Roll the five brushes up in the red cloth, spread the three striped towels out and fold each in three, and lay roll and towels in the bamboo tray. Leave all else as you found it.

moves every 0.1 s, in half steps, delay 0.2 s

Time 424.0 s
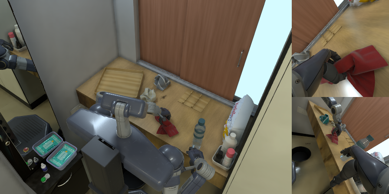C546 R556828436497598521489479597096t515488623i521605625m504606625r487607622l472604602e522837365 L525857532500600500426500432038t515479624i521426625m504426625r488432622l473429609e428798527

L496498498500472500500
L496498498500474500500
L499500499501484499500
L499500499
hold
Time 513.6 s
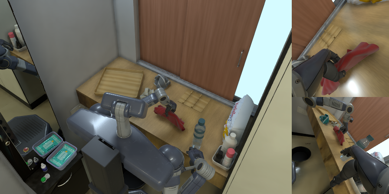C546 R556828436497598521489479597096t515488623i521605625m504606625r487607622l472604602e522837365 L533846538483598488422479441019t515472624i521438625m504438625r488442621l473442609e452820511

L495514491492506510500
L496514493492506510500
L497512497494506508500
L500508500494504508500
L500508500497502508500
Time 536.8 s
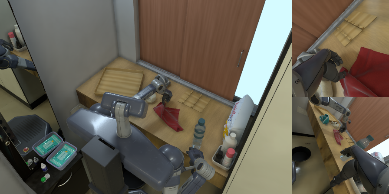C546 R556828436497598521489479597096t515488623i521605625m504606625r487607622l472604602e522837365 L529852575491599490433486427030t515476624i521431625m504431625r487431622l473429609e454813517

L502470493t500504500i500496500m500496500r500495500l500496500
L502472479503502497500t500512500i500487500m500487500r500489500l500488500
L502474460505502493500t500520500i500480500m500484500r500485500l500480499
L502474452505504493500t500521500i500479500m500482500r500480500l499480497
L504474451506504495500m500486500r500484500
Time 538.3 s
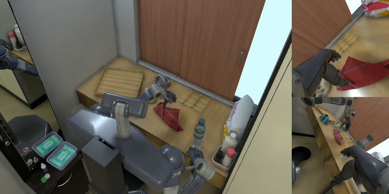C546 R556828436497598521489479597096t515488623i521605625m504606625r487607622l472604602e523837365 L533832549503600503427504432080t515501624i521406625m504406626r487405622l472404607e448822510

L495512494500504500500t500504500i500496500m500495500r500496500l500497498
L492524485500508500500t500508500i500495501m500492500r500492500l500494497
L490530482499508501500
L491530484499510501500i500496500
L491532484499510501500
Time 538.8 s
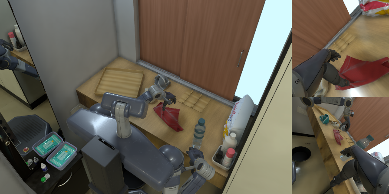C546 R556828436497598521489479597096t515488623i521605625m504606625r487607622l472604602e522837365 L532836547502600502425503434091t515507624i521401626m504400626r487399622l472402606e446825508

L489532485499508501500
L489530485499508501500
L492530485499508501500
L495526491501506501500
L497522497
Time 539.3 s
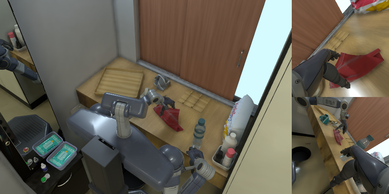C546 R556828436497598521489479597096t515488623i521605625m504606625r487607622l472604602e522837365 L530845543501600500419501441096t515509624i521398625m504398626r487397622l472399604e443829503

L499520499500500500500
L499520499
L499520499
L499520499
L499520499
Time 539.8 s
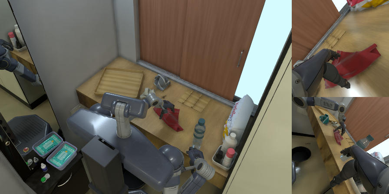C546 R556828436497598521489479597096t515488623i521605625m504606625r487607622l472604602e522837365 L530851543501600501418501442096t515509624i521398625m504398626r487397622l472399604e442831500

L497520500
L497520500
L499518499
L499510499
hold
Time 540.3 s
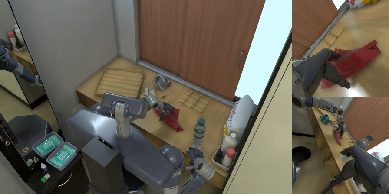C546 R556828436497598521489479597096t515488623i521605625m504606625r487607622l472604602e522837365 L530857543501600500418501442096t515509624i521398625m504398626r487397622l472399604e441832498

hold
Lt500497500i500502500m500502499r500503499l500501501
Lt500495501i499500500m500500499r500505499l500503501
L499500499t500487502i499504501m500503500r500505500l500503502
Lt500499500i500501500m500501500r500499500l500499500
Lt500500499i500503500m500504501r500501500l500500501
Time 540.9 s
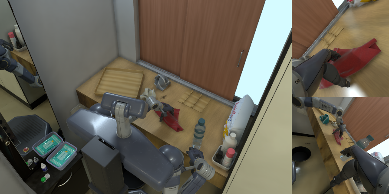C546 R556828436497598521489479597096t515488623i521605625m504606625r487607622l472604602e522837365 L530858543501600501418501442089t515503625i521399626m504399625r487402621l472402605e441833497

Li500502499m500503500
Lt500497500i500501500m500502500r500505500l500504502
Lt500501500i500501500r500501500l500499500
Lt500498500i500503500m500503500r500503500l500501500
Lt500495500i500502500m500502500r500504500l500504502
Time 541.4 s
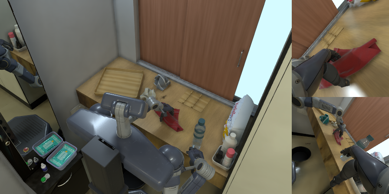C546 R556828436497598521489479597096t515488623i521605625m504606625r487607622l472604602e522837365 L530858543501600501418501442084t515501625i521402626m504403625r487404621l472403606e441833497

Lt500498500m500503500r500501500l500502501
Lt500494501i500502500m500502500r500504500l500503501
Lt500499500m500504500r500502500l500501500
Li500503500
Lt500498500i500501500m500501500r500503500l500501501
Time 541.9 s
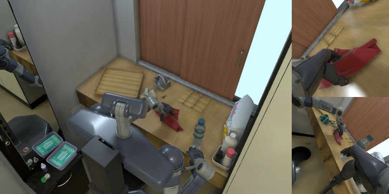C546 R556828436497598521489479597096t515488623i521605625m504606625r487607622l472604602e522837365 L530858543501600501418501442075t515497625i521406626m504407625r487408621l473408608e441833497

Lt500488500i500506500m500503500r500504500l500502501
Lt501478499i500510501m500506500l500503501
Lt501477498i500512500m500507499r500504500l500503501
Lt501479497i500512499m500509499l500504500
Lt501487497i500512498m500509499r500503500l500508500
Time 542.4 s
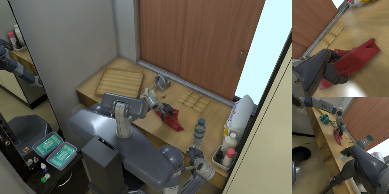C546 R556828436497598521489479597096t515488623i521605625m504606625r487607622l472604602e522837365 L530858542501600501418501442057t515484625i521413626m504412625r487411621l472410609e441833497

Lt500491498i500510499l500508500
Lt500494499i500508500m500507500l500506500
Li500504500m500505500r500501500l500506500
Li500502500m500504501r500501500l500506500
Lt500503501i500501500m500502500r500502500l500503500
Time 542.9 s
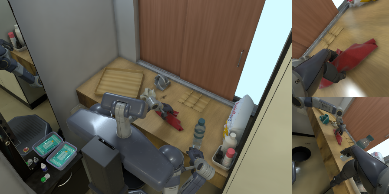C546 R556828436497598521489479597096t515488623i521605625m504606625r487607622l472604602e522837365 L530858543501600501418501442037t516475623i521423625m504422624r487415621l473421609e441833497

Lt499507501i500498500m500499500r500503500l500497500
Lt499510501i500496500m500496500r500504500l500494500
hold
hold
Lt500499500r500504500l500503500
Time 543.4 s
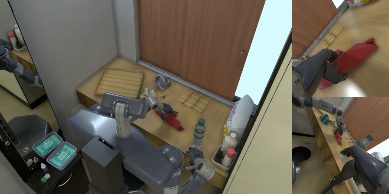C546 R556828436497598521489479597096t515488623i521605625m504606625r487607622l472604602e522837365 L530858543501600501418501442049t515484624i521421625m504421625r488419621l472419609e441833497

Lt501491499i500504500m500502500r500506500l500506500
Lt501482498i500508500m500504500l500505500
Lt502476495i500512499m500506499
Lt501480495i500511498m500507499r500504500l500503500
Li500512498m500506499r500504500l500504500
